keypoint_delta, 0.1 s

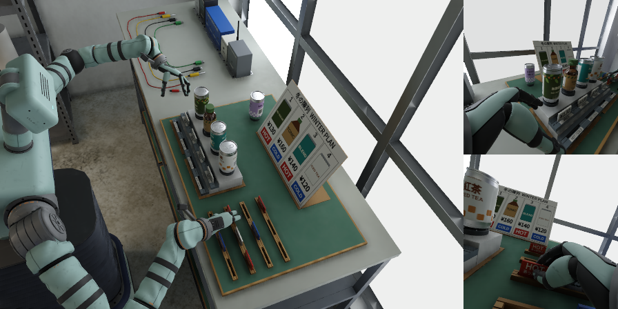R 32 1053 607, 23 78 58, 94 -33 9, 6, tips 14 42 101, 18 60 105, 4 60 105. L -170 974 1078, 7 71 -70, -99 0 -10, 74, tips 13 5 105, 18 -80 107, 4 -84 106. Base. Camera 1089, 3 78 63, 100 -4 0

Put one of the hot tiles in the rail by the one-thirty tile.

R500501500495501500503498500t500500500i500500500m500499500 L500500500495500499504500500t500500500i500496499m500500500 B500500500
